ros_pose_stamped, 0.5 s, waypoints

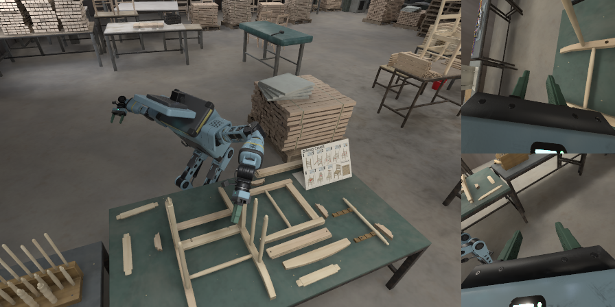R 220 -752 819, 75 44 -49, 51 -86 0, 68. L 547 738 1050, 73 27 -63, -40 -58 -71, 35. Base. Camera 1096 1132 1917, -63 -48 -61, -62 79 1
right_pose: {position: {x: 0.2205, y: -0.7521, z: 0.8190}, orientation: {x: -0.834, y: -0.226, z: -0.486, w: 0.133}}
right_gripper: {position: 0.0677}
left_pose: {position: {x: 0.5468, y: 0.7380, z: 1.0500}, orientation: {x: -0.832, y: 0.352, z: -0.313, w: 0.294}}
left_gripper: {position: 0.0349}
base: {forward: 0.0000, left: 0.0000, turn_left: 0.000}

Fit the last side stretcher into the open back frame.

left_pose: {position: {x: 0.4678, y: 0.8149, z: 1.0990}, orientation: {x: -0.740, y: 0.573, z: -0.128, w: 0.328}}
base: {forward: -0.0002, left: 0.0001, turn_left: 0.000}
